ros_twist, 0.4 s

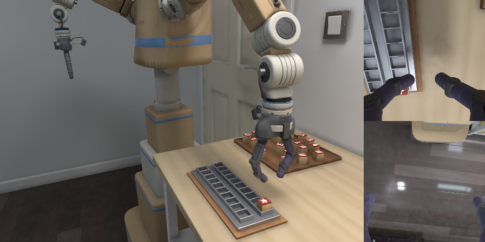R 388 -129 251, 0 0 -100, 0 100 0, 126, tips 0 -74 146, 0 74 147. L 22 697 79, 0 1 -100, -99 12 0, 26, tips 0 22 145, 0 -21 146. Base. Camera 411 1083 395, -38 -86 -33, -91 42 -5

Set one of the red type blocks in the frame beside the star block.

right_twist: {linear: {x: 0.000, y: 0.000, z: 0.000}, angular: {x: 0.00, y: 0.00, z: 0.00}}
right_gripper: {position: 0.126}
right_thumb: {thumb_x: 0.000, thumb_y: 0.000, thumb_z: 0.000}
right_index: {index_x: 0.000, index_y: 0.000, index_z: 0.000}
left_twist: {linear: {x: -0.220, y: -0.157, z: -0.013}, angular: {x: -0.01, y: 0.00, z: -0.19}}
left_gripper: {position: 0.030}
left_thumb: {thumb_x: 0.000, thumb_y: 0.000, thumb_z: 0.000}
left_index: {index_x: 0.000, index_y: 0.000, index_z: 0.000}
cmd_vel: {linear: {x: 0.000, y: 0.000}, angular: {z: 0.000}}
